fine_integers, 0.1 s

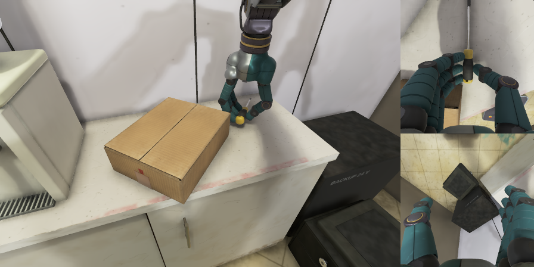R 748 83 294, 0 0 -100, 0 100 0, 202, tips 0 -119 232, 37 116 235, 0 116 235, -37 116 235. L 879 608 50, 8 6 -100, 9 -99 -5, 26, tips 0 30 231, 37 -19 234, 0 -24 234, -37 -20 234. Camera 264 452 449, 68 37 -63, 47 -88 -1
74849,8252,29362,5,-31383,46,20170,0,-11902,23208,3685,11634,23473,0,11634,23473,-3685,11633,23473,87915,60800,5036,-30839,-1364,-1293,2648,0,3031,23106,3685,-1886,23444,0,-2447,23380,-3685,-1973,23398

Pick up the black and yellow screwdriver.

74838,8221,29370,7,-31405,17,20170,0,-11900,23209,3685,11633,23473,0,11633,23473,-3685,11633,23474,88655,59326,8011,-30836,-1354,-1241,1180,0,596,22185,3685,-510,22940,0,-1318,23017,-3685,-715,22950
